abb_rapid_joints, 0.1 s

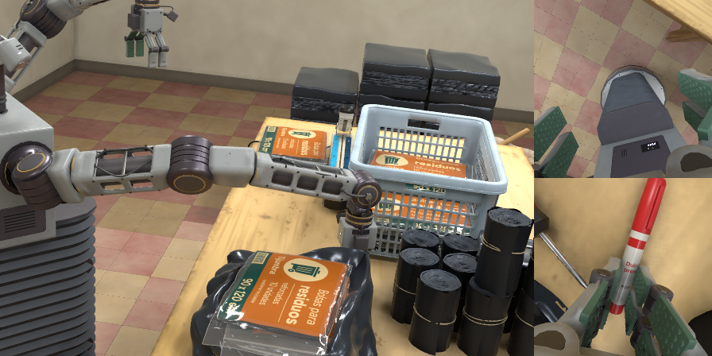R joints -64 136 18 35 144 -79 -87, 640 -693 822, 0 -1 -100, 87 -50 1, 16. L joints 138 13 -90 74 -46 111 -110, 428 -35 1212, 0 0 -100, 0 -100 0, 112. Torso joints 145. Camera -542 -1803 1713, 58 72 -38, 80 -60 8
T_ROB_R: MoveAbsJ [-64.3,135.9,18.3,34.9,144.4,-79.0,-86.8], vmax, fine, tool0;
T_ROB_R: g_MoveTo 16.1;
T_ROB_L: MoveAbsJ [138.2,12.6,-90.1,73.6,-45.8,111.0,-110.4], vmax, fine, tool0;
T_ROB_L: g_MoveTo 112.0;
Set_torso [144.5];

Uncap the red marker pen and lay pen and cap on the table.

T_ROB_R: MoveAbsJ [-62.9,135.7,18.1,35.7,143.9,-79.5,-86.5], vmax, fine, tool0;
T_ROB_R: g_MoveTo 0.0;
T_ROB_L: MoveAbsJ [138.1,12.6,-89.9,74.1,-46.1,110.4,-110.5], vmax, fine, tool0;
T_ROB_L: g_MoveTo 72.0;
